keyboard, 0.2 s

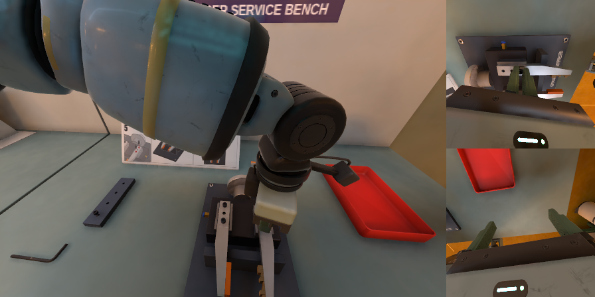R 458 186 116, 0 100 0, 100 0 0, 110. L 80 282 163, 0 100 0, -33 0 -95, 8. Base. Head 0 35. Camera 373, 0 57 82, 100 0 0

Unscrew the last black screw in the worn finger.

L> e18 z15
